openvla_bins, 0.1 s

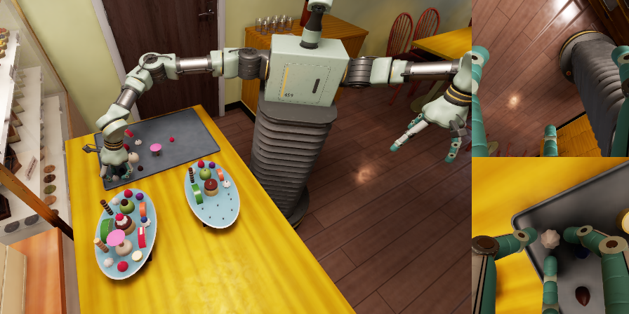R -470 72 909, -27 75 60, 41 -48 78, 37, tips 0 -26 147, 23 13 147, -24 14 146. L 535 -40 681, -4 67 74, -97 16 -20, 142, tips 0 82 147, 71 -41 147, -71 -41 147. Base. Camera 766, 4 -67 -74

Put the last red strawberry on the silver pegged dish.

129 123 123 128 128 128 68 128 128 128 128 128 128 129 127 129 128 128 128 128 128 128 255 128 128 128 128 128 128 128 128 128 128 128 128
